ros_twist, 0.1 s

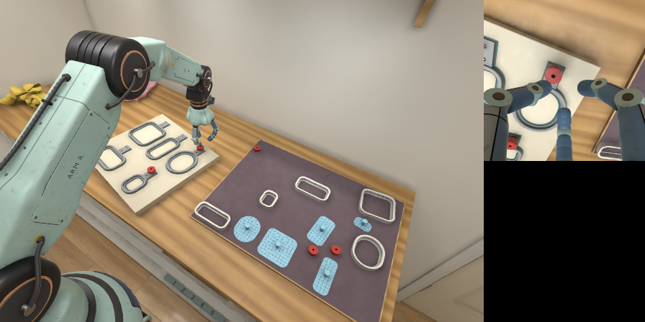R 614 147 924, 0 1 -100, -32 -95 -1, 35, tips 0 -25 146, 22 13 146, -22 12 146. Base. Camera 78 -337 1551, 60 34 -72, 53 -85 4

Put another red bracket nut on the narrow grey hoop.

twist: {linear: {x: -0.049, y: -0.270, z: 0.033}, angular: {x: 0.00, y: -0.02, z: 1.32}}
gripper: {position: 0.036}
thumb: {thumb_x: 0.000, thumb_y: 0.000, thumb_z: 0.000}
index: {index_x: 0.000, index_y: 0.000, index_z: 0.000}
middle: {middle_x: 0.000, middle_y: 0.000, middle_z: 0.000}
cmd_vel: {linear: {x: 0.000, y: 0.000}, angular: {z: 0.00}}
